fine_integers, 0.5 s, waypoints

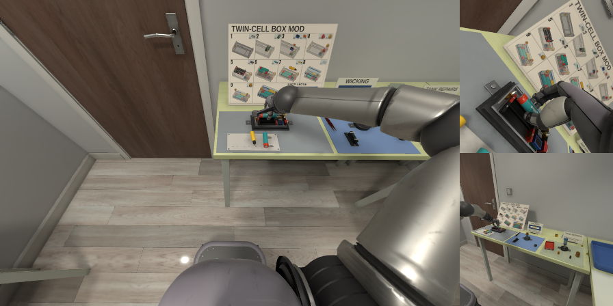R 603 -147 45, 16 -5 -99, 99 2 16, 13, tips 12 26 104, 20 53 105, 5 52 105, -9 36 47. Base. Camera 123 -1 456, 58 1 -82, 1 -100 0
60277,-14726,4468,20956,21275,1114,1314,1245,2635,10431,1959,5261,10497,483,5157,10514,-855,3572,4718,0,0,0

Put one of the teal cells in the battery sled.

60212,-14474,3782,20225,21858,1002,52,1306,3937,10032,1869,4589,10292,457,4431,10225,-853,3576,4710,9,-7,0
